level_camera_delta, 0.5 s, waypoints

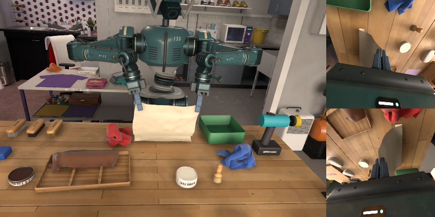R -74 398 846, 26 96 -14, -3 15 99, 2. L 168 398 858, -7 99 -15, 3 -14 -99, 2. Base. Camera 604, 2 43 90, 100 -6 0

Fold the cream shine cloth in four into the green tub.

R501530461501500500499 L501530461501500500498 B500500500
